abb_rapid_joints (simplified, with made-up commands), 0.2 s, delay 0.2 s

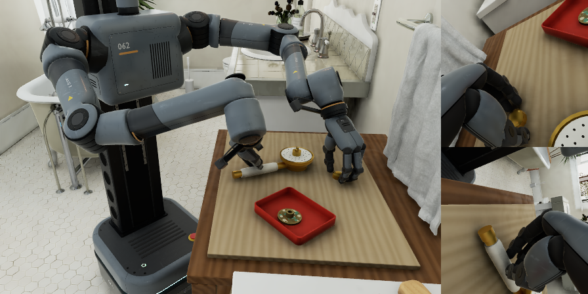R joints 58 23 -37 77 102 -97 -118, 552 47 42, 15 52 -84, -96 26 0, 0, tips 14 38 122, 25 60 125, 6 48 122, -13 41 62. L joints 66 61 -72 93 61 -49 42, 696 188 28, 1 -1 -100, -97 26 -1, 34, tips 17 -21 124, 26 -72 125, 6 -72 125, -13 -40 66. Torso joints 513. Camera 1071 -497 490, -68 56 -47, 64 77 -1
T_ROB_R: MoveAbsJ [58.4,23.1,-37.1,76.8,101.6,-97.4,-118.0], v10, fine, tool0;
T_ROB_R: g_MoveTo 0.0;
T_ROB_R: Set_thumb [14.2,37.5,121.9];
T_ROB_R: Set_index [24.6,59.8,125.2];
T_ROB_R: Set_middle [5.6,48.0,121.6];
T_ROB_R: Set_ring [-13.3,40.8,61.7];
T_ROB_L: MoveAbsJ [66.0,60.7,-71.8,93.1,60.9,-48.7,41.7], v10, fine, tool0;
T_ROB_L: g_MoveTo 34.2;
T_ROB_L: Set_thumb [16.6,-21.3,123.6];
T_ROB_L: Set_index [25.8,-71.7,125.0];
T_ROB_L: Set_middle [5.6,-72.3,124.7];
T_ROB_L: Set_ring [-13.1,-40.0,66.3];
Set_torso [512.9];

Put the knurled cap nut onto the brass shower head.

T_ROB_R: MoveAbsJ [58.6,22.3,-37.8,74.7,101.1,-97.4,-119.2], v50, fine, tool0;
T_ROB_R: Set_thumb [18.3,52.3,116.9];
T_ROB_R: Set_index [23.6,47.8,121.2];
T_ROB_R: Set_middle [5.6,45.4,120.4];
T_ROB_R: Set_ring [-13.2,40.8,61.6];
T_ROB_L: MoveAbsJ [66.0,60.2,-71.9,92.2,61.2,-48.6,41.1], v20, fine, tool0;
T_ROB_L: g_MoveTo 23.8;
T_ROB_L: Set_thumb [16.5,-26.4,123.6];
T_ROB_L: Set_index [24.8,-65.7,125.0];
T_ROB_L: Set_middle [5.6,-67.3,124.7];
T_ROB_L: Set_ring [-13.3,-40.4,65.9];
